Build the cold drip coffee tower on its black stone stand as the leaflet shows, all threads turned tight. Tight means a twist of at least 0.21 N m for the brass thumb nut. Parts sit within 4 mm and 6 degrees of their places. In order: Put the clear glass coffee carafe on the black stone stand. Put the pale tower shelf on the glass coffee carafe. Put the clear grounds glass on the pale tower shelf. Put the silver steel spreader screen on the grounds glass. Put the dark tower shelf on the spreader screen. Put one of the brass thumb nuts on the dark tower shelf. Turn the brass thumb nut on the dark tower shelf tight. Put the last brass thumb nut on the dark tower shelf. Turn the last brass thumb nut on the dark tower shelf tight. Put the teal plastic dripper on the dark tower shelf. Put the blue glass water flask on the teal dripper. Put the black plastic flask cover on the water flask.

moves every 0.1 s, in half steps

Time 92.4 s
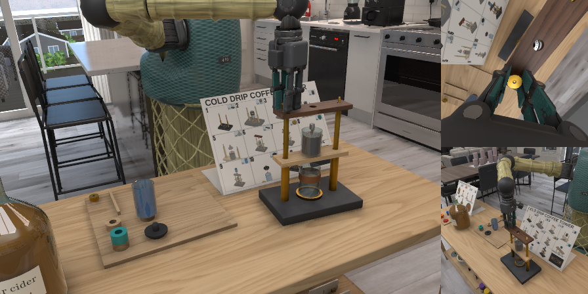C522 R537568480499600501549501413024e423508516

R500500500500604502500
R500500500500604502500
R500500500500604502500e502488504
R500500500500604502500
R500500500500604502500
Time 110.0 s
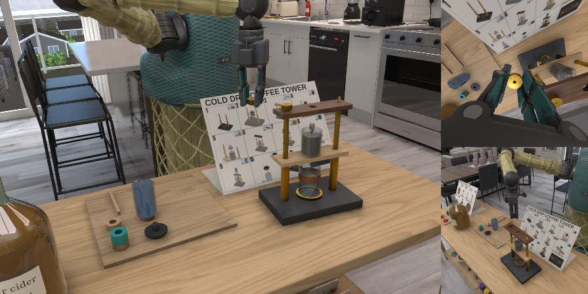C522 R520567493499600501595502467024e405496523

R617458499500470498500
R617462499498472498500
R617466499498474500500
R617470497498476500500
R613478497500478498500
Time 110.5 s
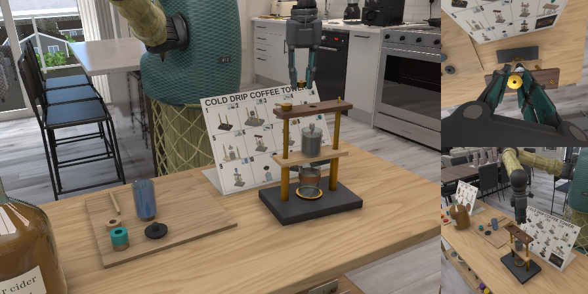C522 R551557492498600501600502493024e436491521

R605488498500482498500
R583498496498486498500
R561504496498490500500
R538504498
R524504498
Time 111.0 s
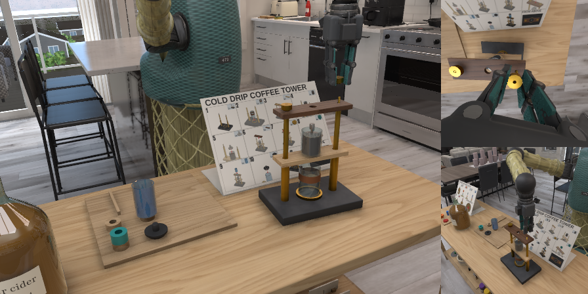C522 R572557491498600501600502505024e457492522

R510502499
R502500500
hold
hold
hold
hold
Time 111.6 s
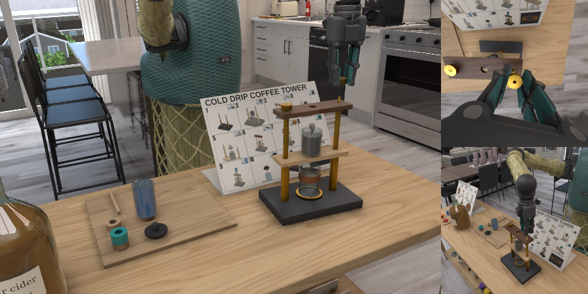C522 R573557491499600501600501505024e458493522

R498498500
hold
hold
hold
R498516502
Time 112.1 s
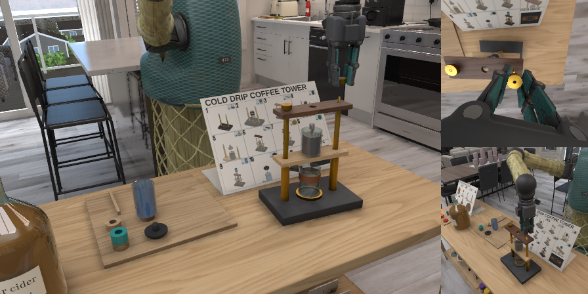C522 R573557491499600501600501505024e458492522

R498532502
R498536500
R498526500
R500516502
R500512502
